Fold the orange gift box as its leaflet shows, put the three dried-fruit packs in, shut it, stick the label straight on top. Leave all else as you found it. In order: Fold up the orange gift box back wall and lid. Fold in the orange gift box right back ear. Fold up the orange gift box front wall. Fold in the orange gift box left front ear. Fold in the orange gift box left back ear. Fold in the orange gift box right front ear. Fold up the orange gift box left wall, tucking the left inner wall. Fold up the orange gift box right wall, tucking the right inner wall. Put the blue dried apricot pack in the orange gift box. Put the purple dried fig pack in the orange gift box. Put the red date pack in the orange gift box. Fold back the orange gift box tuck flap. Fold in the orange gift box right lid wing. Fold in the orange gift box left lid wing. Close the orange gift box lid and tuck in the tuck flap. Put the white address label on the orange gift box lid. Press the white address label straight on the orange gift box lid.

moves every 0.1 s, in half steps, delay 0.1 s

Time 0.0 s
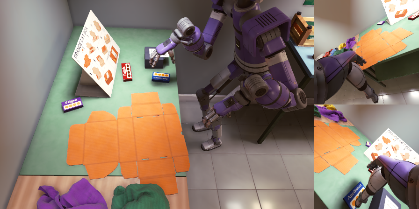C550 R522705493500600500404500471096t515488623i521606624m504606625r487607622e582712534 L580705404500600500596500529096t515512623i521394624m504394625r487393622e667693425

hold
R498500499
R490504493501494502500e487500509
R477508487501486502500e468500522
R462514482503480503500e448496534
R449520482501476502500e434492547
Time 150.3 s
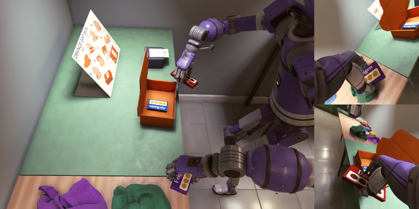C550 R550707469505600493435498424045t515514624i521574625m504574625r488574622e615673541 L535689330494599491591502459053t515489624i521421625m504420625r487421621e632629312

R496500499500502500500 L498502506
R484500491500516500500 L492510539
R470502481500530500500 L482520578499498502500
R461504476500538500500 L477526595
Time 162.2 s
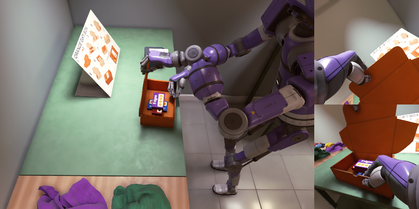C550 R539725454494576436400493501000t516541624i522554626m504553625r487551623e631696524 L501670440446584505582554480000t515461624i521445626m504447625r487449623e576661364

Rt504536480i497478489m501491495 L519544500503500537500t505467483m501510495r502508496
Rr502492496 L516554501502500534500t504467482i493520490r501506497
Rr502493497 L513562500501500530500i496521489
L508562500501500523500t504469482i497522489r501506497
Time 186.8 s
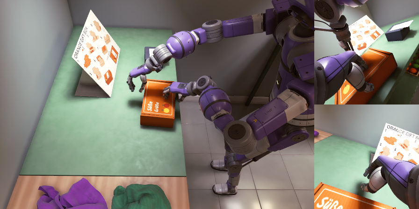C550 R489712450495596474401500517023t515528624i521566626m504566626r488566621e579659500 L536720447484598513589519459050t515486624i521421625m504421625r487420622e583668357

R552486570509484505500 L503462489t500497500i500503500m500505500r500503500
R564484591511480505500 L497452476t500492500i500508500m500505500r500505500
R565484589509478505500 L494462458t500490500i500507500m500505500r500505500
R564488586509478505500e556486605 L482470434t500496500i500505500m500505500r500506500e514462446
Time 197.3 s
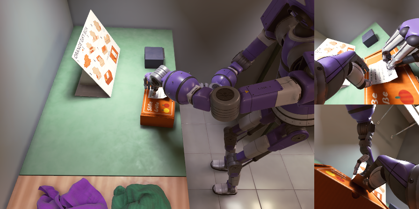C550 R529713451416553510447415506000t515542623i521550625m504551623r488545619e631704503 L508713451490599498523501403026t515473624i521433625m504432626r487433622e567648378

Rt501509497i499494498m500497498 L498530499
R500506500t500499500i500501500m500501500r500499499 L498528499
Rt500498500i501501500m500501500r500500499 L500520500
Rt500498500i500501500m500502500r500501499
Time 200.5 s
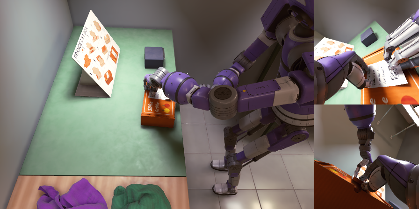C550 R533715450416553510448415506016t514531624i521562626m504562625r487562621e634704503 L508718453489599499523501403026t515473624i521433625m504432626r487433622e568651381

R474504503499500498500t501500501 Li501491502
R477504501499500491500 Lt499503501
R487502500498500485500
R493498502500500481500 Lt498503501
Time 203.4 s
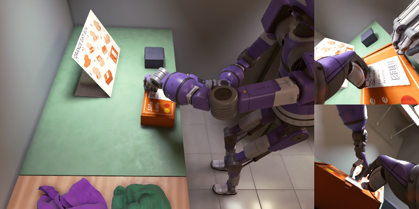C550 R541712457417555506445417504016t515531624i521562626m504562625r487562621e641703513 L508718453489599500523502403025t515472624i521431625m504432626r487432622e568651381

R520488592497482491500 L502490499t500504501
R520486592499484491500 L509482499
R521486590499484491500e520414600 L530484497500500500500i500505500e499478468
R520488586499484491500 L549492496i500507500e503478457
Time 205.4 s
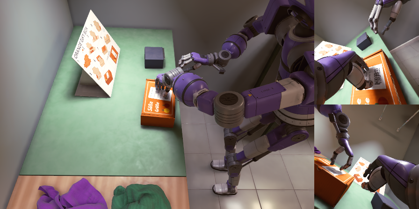C550 R548708487424564488436424494016t515531624i521562626m504562625r487562621e650677548 L526715452489599498523501403033t515477624i521429625m504430626r487429622e569645367

L508524500
L502526501
L500518500
Lt500499500
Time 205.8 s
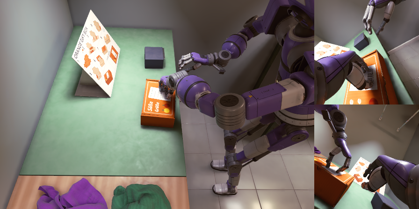C550 R549708487424564488436423494016t515531624i521562626m504562625r487562621e650677548 L527718452489599499523501403033t515478624i521431625m504430626r487429622e569646367

hold
Lt500498500
Li500498501
hold
Lt501497500i501498501
hold
Rt500497500i500503500m500503500r500503500 L499512496t501500500i501494501m500497500r500497500
R499496504t500492500i500508500m500508500r500509500 L500494492t501507500i501487501m500491500r500491500
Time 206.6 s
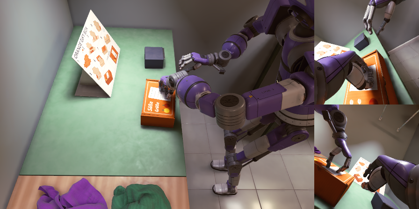C550 R549708486424564488436424494016t515531624i521562626m504562625r487562621e650677548 L527718452489599499523501403033t515478624i521431625m504430626r487429622e569646367

R498492506t500487500i500513500m500513500r500514500 L501474484500498500500t500510500i500484500m500491500r500490500
R500488506t500485500i500515500m500515500r500515500 L503460457504488499500
R501488504 L505460428509476499500t499504500i499499500e527472425
R501488504 L508468406511470497500t500501500i500503500e540474410
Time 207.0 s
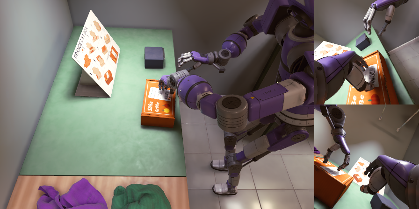C550 R548706488424564488436424494040t515520625i521575626m504575625r487576622e650676549 L527714448490599499527502404052t515486625i521416626m504421626r487420622e571644362

R501488504r500502500 L508470398511470497500i500504500
R500490506 L507472395511468497500
R500490506 L507470395511468497500
L509472394509468497500
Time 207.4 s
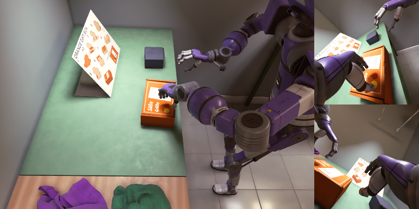C550 R549704489424564488436424494051t515514624i521580626m504580625r487581621e650674550 L529707427491599506547509412052t515487624i521419626m504420626r487419622e581639342

R500498500 L508474404509472497500
R500500500 L504486439507482498500
hold
hold
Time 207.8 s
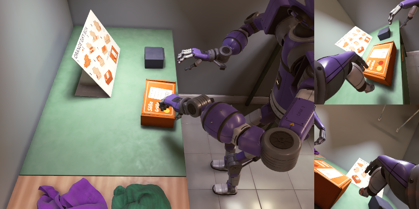C550 R549703489424564488436423494052t515513624i521580626m504580625r487581621e650673551 L530702408491599511564514424052t515487624i521419626m504420626r487419622e594638329

hold
L500500500
hold
R502500499
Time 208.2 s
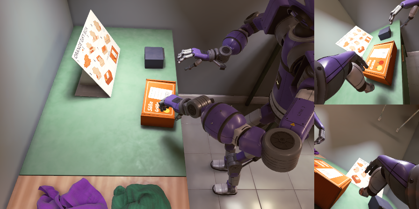C550 R549703489424564488436424494052t515513624i521580626m504580625r487581621e650673551 L530702408491599511564514424052t515487624i521419626m504420626r487419622e594638329

hold
hold
hold
hold
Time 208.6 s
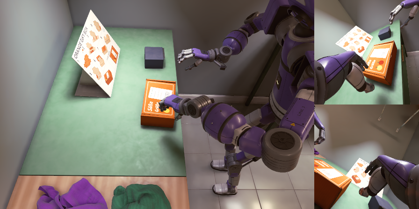C550 R549703489424564488436424494052t515513624i521580626m504580625r487581621e650673551 L530702408491599511564514424052t515487624i521419626m504420626r487419622e594638329

hold
hold
hold
hold
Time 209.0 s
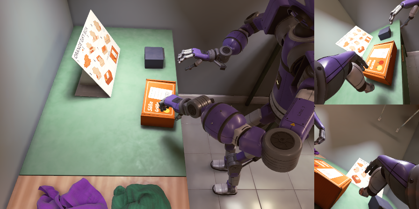C550 R549703489424564488436424494052t515513624i521580626m504580625r487581621e650673551 L530702408491599511564514424052t515487624i521419626m504420626r487419622e594638329

hold
hold
hold
hold
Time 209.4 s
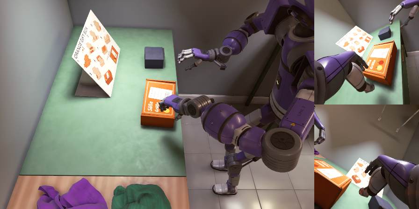C550 R549703489424564488436424494052t515513624i521580626m504580625r487581621e650673551 L530702408491599511564514424052t515487624i521419626m504420626r487419622e594638329

done
